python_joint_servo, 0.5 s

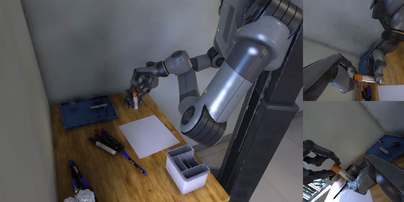R joints -6 11 -14 92 97 -55 -5, 437 6 92, -27 96 -10, 96 27 -5, 12, tips 17 31 123, 25 60 126, 6 60 124, -14 43 56. L joints 26 34 -80 119 -29 -90 57, 433 21 165, 42 36 -83, -87 41 -26, 7, tips 18 -30 124, 25 -61 125, 6 -45 63, -14 -42 57. Torso joints 724. Base. Camera 306 766 625, 6 -83 -56, -99 -11 5
right.servo_j([-0.105, 0.200, -0.252, 1.599, 1.693, -0.966, -0.091])
right.gripper.move(0.012)
right.move_thumb(0.017, 0.031, 0.123)
right.move_index(0.025, 0.060, 0.126)
right.move_middle(0.006, 0.060, 0.124)
right.move_ring(-0.014, 0.043, 0.056)
left.servo_j([0.451, 0.586, -1.404, 2.081, -0.515, -1.568, 1.003])
left.gripper.move(0.007)
left.move_thumb(0.018, -0.030, 0.124)
left.move_index(0.025, -0.061, 0.125)
left.move_middle(0.006, -0.045, 0.063)
left.move_ring(-0.014, -0.042, 0.057)
torso.move(0.724)
base.move(0.000, 0.000, 0.000)

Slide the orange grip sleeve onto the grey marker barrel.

right.gripper.move(0.000)
right.move_thumb(0.020, 0.049, 0.117)
right.move_index(0.024, 0.049, 0.122)
right.move_middle(0.006, 0.054, 0.122)
right.move_ring(-0.013, 0.043, 0.056)
left.servo_j([0.442, 0.578, -1.417, 2.044, -0.534, -1.547, 1.023])
left.gripper.move(0.000)
left.move_thumb(0.019, -0.036, 0.123)
left.move_index(0.024, -0.056, 0.124)
left.move_ring(-0.013, -0.042, 0.058)
